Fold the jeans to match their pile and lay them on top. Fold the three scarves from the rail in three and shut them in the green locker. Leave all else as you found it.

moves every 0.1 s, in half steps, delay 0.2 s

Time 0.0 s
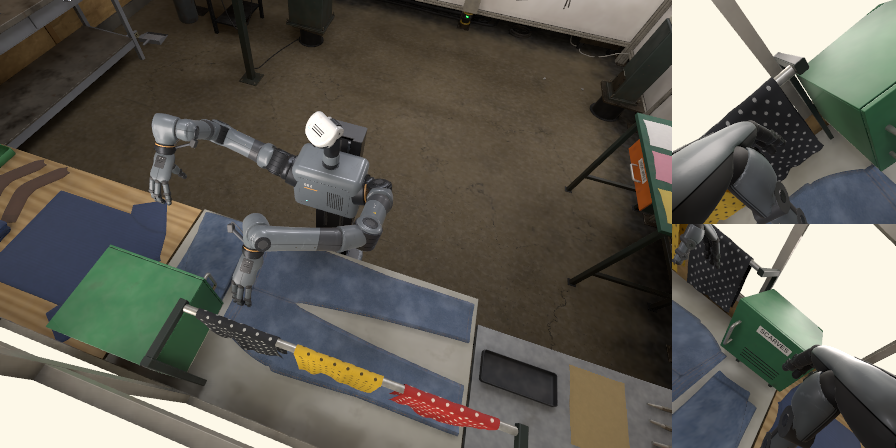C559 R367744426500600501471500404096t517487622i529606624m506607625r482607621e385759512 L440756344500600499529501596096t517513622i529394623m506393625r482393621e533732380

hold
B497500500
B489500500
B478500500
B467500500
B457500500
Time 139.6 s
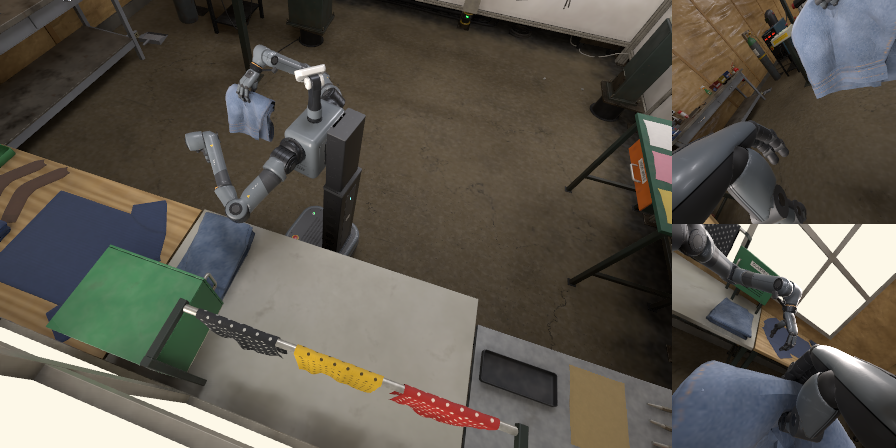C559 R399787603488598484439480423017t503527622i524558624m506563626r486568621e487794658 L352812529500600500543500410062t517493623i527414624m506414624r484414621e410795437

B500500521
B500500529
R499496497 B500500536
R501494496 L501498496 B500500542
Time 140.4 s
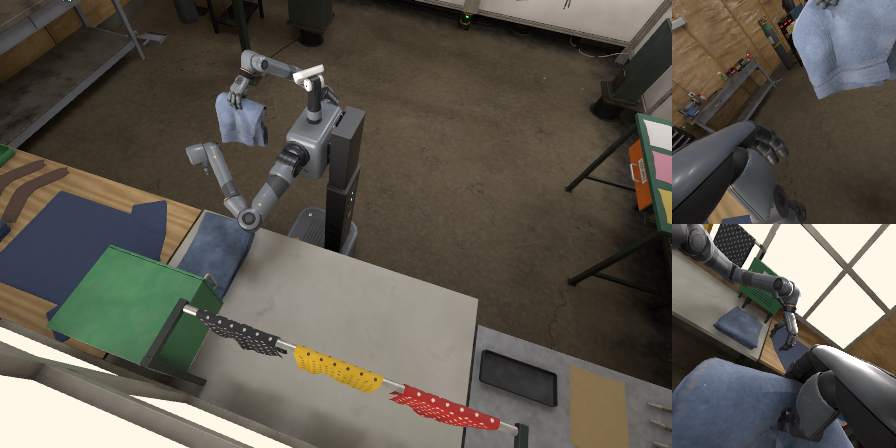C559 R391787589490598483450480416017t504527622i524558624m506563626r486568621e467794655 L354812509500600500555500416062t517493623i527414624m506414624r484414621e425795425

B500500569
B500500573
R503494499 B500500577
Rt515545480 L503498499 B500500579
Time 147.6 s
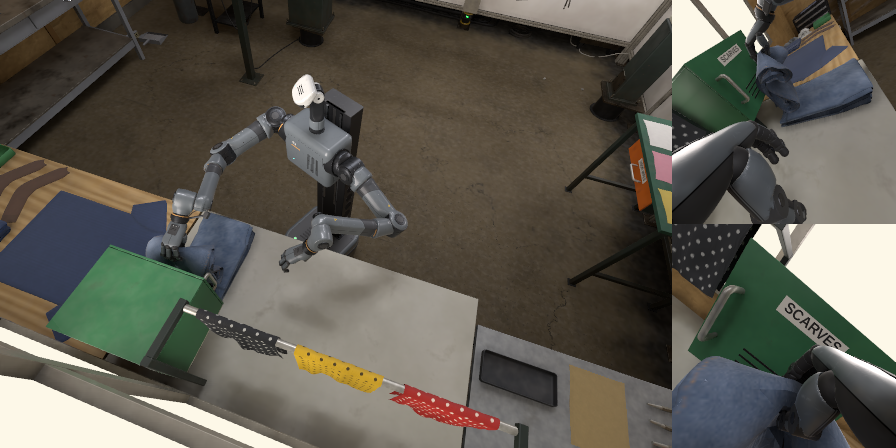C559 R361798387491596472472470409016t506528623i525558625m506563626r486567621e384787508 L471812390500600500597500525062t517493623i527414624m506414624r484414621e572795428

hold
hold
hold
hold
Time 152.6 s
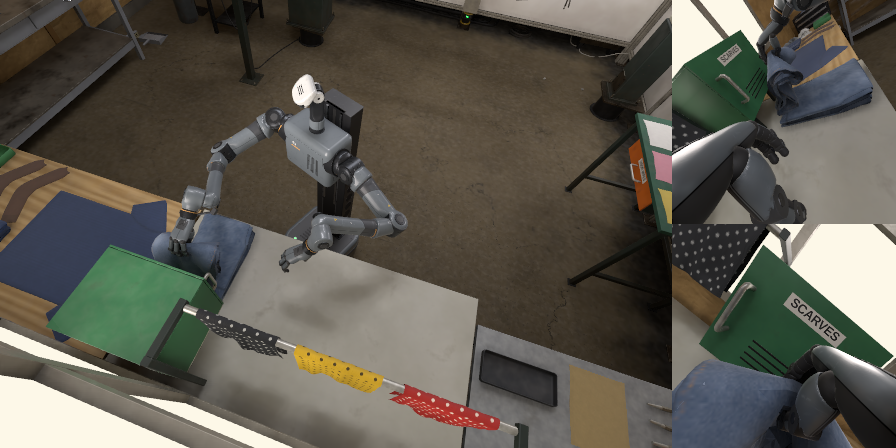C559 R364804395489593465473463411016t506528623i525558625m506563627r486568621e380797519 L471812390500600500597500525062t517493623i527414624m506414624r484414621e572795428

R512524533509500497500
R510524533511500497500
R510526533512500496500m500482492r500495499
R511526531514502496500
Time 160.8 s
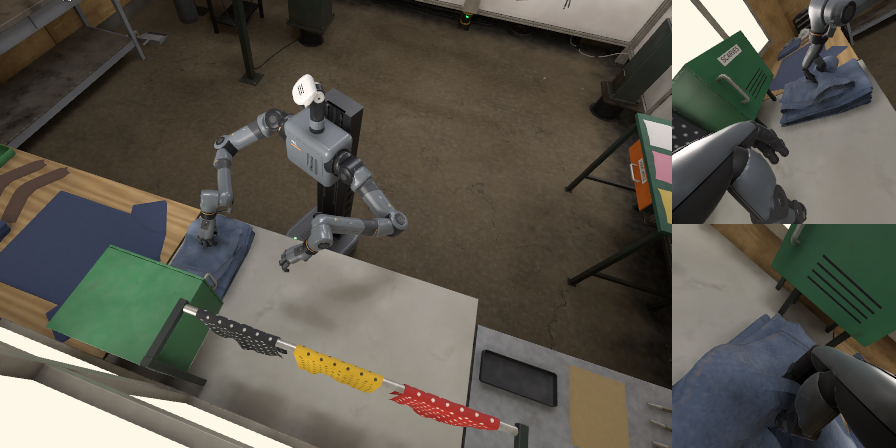C559 R375842427501600505471506405017t508527624i525558625m506562626r486565621e377807537 L472812390500600500597500525062t517493623i527414624m506414624r484414621e572795428

R501524504
hold
hold
hold
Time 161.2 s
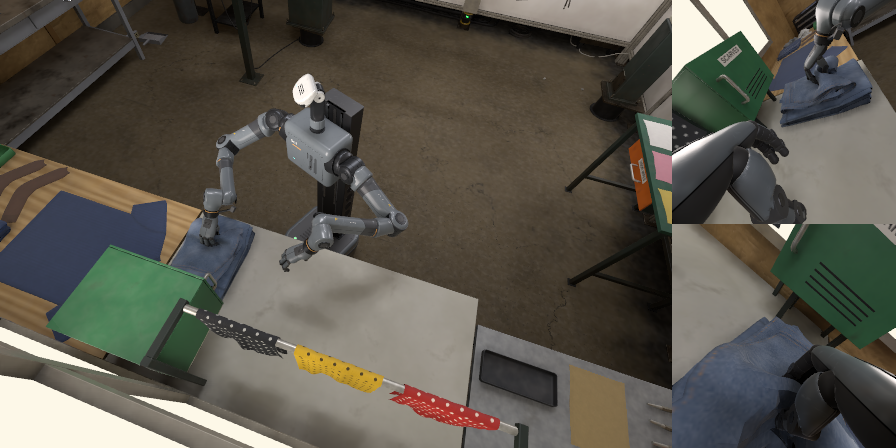C559 R375843428499600499471499404017t508527623i525558625m506562626r486565621e378809540 L472811391500600500597500525062t517493623i527414624m506414624r484414621e572795428

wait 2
R499518502
R499516502
R499514502
R499510502
R501508503
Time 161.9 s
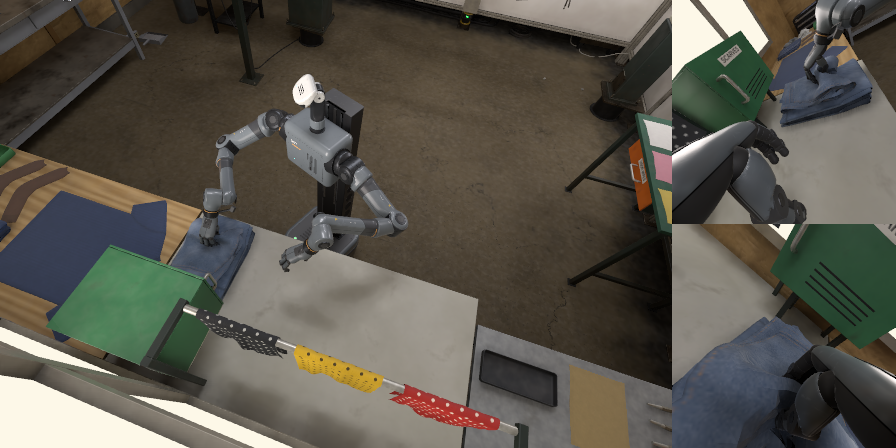C559 R375843428499600500470500404017t508527623i525558625m506562626r486565621e377809540 L472812391500600500597500525062t517493623i527414624m506414624r484414621e572795428

R501508503r500495498
R499506502
hold
R501506503
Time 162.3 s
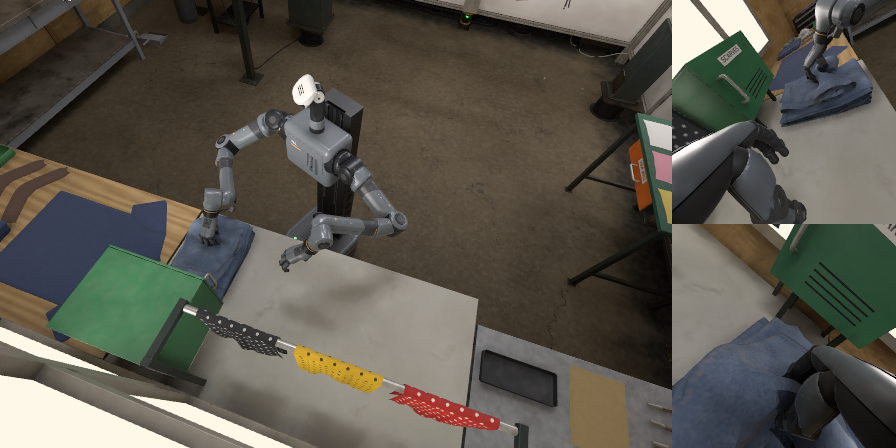C559 R375843428499600500470500404017t508527624i525559625m506562626r486565621e377809540 L472812390500600500597500525062t517493623i527414624m506414624r484414621e572795428

R501504503
hold
R501506503m500482492
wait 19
R501508503503500499500r500495499
Rt513541483i498480491m500485493r500496499
Rt511524493i499492496m500493496r500498500
Rt509506499i500504499m500501498r500499500
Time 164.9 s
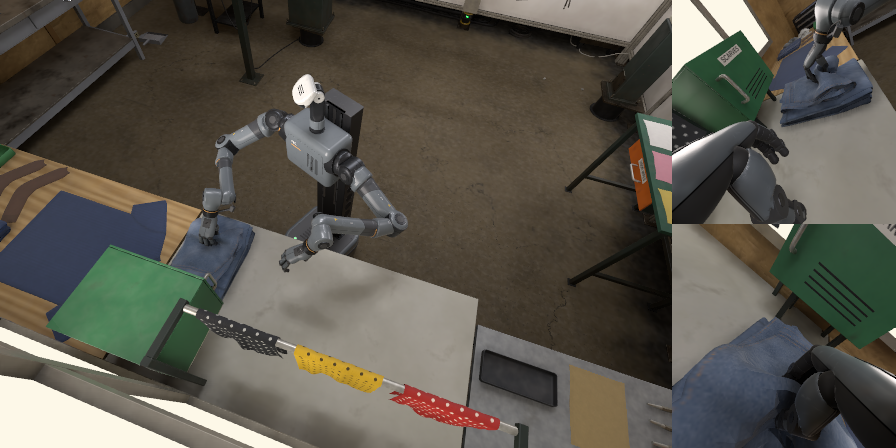C559 R375842428500600500470500404017t508527624i525559625m506562626r486565621e377808540 L472812390500600500597500525062t517493623i527414624m506414624r484414621e572795428

Rt509501500i501506499m500503498r500500501
Rt509503499i500505499r500499500
Rt507506499i500502499m500499498
Rt506504499i500504500m500501499r500502499
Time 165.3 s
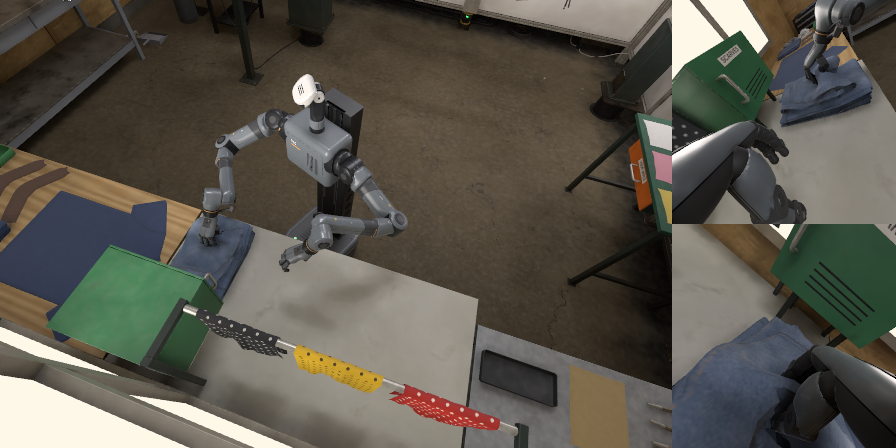C559 R375843428500600501471501404026t513524624i525565624m506567625r486566621e377808540 L472812391500600500597500525062t517493623i527414624m506414624r484414621e572795428

R500502500m500502499r500503499
Rt504502499i501506501m500504499r499506500
R501502503t503502499
R503502505t502499499i501506500m500505500r499506500
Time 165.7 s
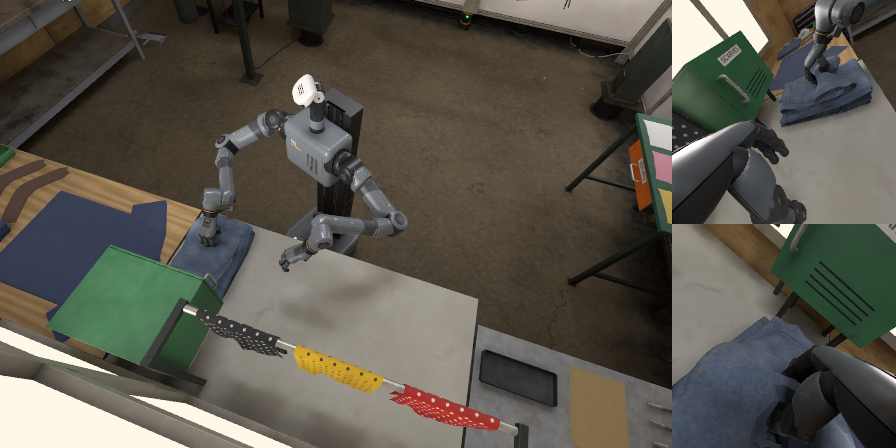C559 R375843429500600501471501404029t518523624i526569624m506569624r485568621e377808540 L472812391500600500597500525062t517493623i527414624m506414624r484414621e572795428

R503502505r500505500
R503502503t501496500i501507500m500506501r500505500
R503500503t500496500r500502500
R501500504t499493500i501507500m500506500r500502500
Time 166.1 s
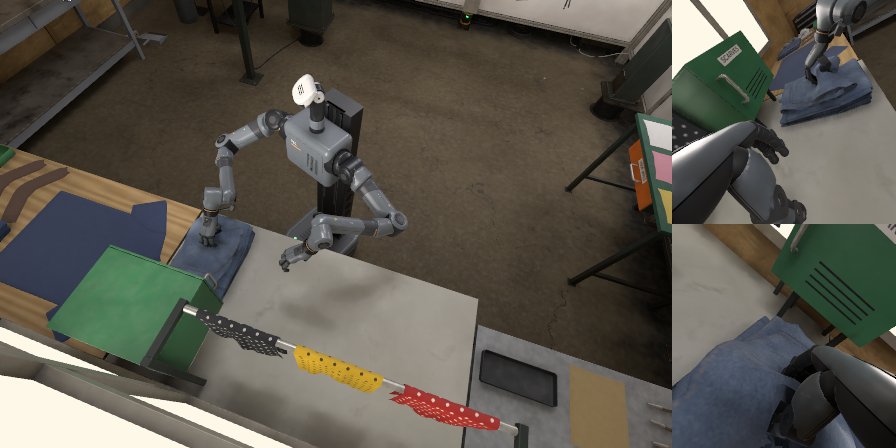C559 R375843430500600501471501404037t519522623i526575624m506574624r485575621e377808541 L472812391500600500597500525062t517493623i527414624m506414624r484414621e572795428

R501502504t499494500
R503502505t498494500i501506500m500506500r500503500
R502500507t498497500m500502500r500503500
R500500506t498497500i501506500m500502500r500505500
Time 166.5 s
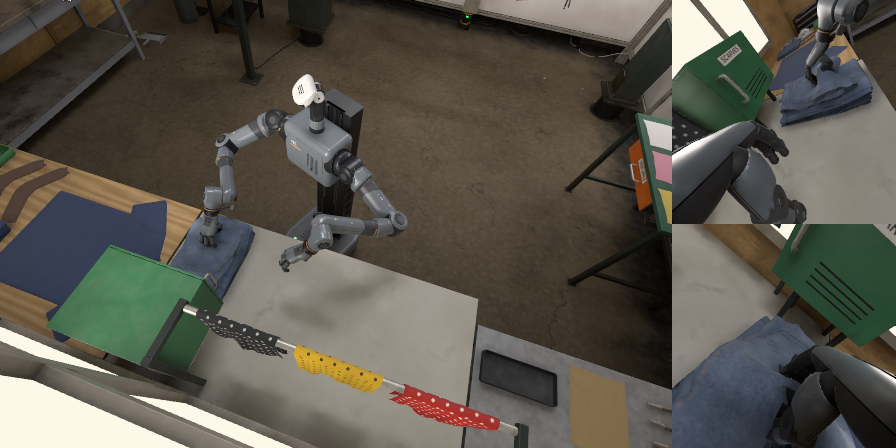C559 R376843430500600501471501404050t519515623i527581624m506581624r485578621e377809542 L472812390500600500597500525062t517493623i527414624m506414624r484414621e572795428

R501500504m500499500
R501500504t500496500i501506500m500502500r500505500
R503502505t500498500i500503500m500501500r500502500
R503500505t500495500i501506500m500505500r500504500
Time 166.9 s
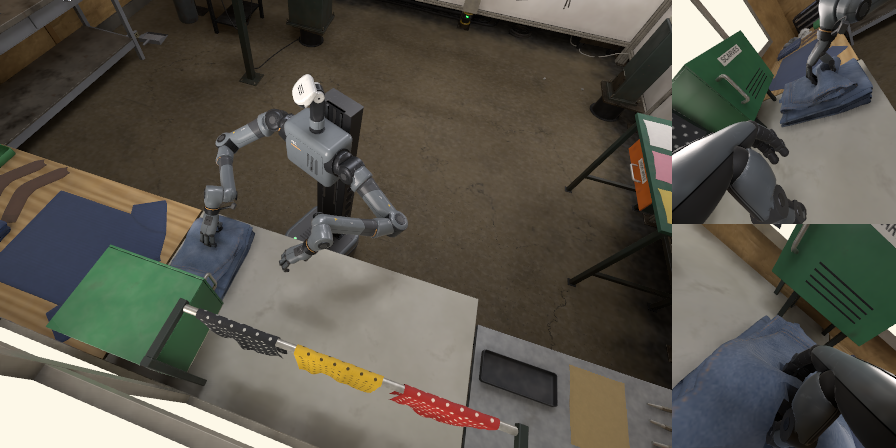C559 R376842432500600501471501404057t517512623i527586624m506583624r484583621e377809543 L472812390500600500597500525062t517493623i527414624m506414624r484414621e572795428

R501500504t500498500i500502500m500502500r500501500
R503500505t500494501i501506500m500506501r500505500
R503500505t500498500i500501500m500502500r500501500
R501502504t500494500i501506500m500507500r499506500
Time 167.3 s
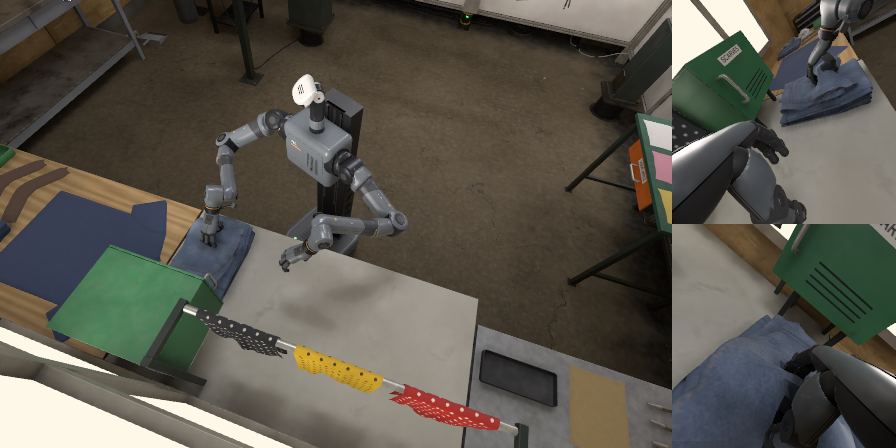C559 R376842433500600501470501404065t517508623i528591624m506588624r484586621e377809544 L472812390500600500597500525062t517493623i527414624m506414624r484414621e572795428

R501502504t500497500i500502500m500504500r500503500
R502500507t500494500i501506500m500508500r499506500
Rt500498500i500502500m500504500r500502500
R501500504t500494500i501506499m500507499r500505500
